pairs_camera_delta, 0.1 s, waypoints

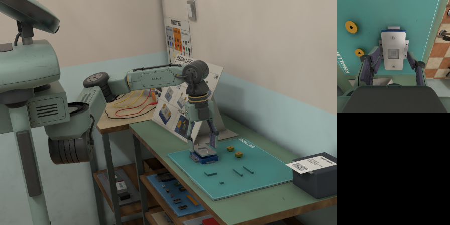R 113 107 1729, 11 96 27, -95 18 -27, 68. Camera 638, -11 -96 -27

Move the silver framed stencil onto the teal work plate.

position x=+0 y=+4 z=+1
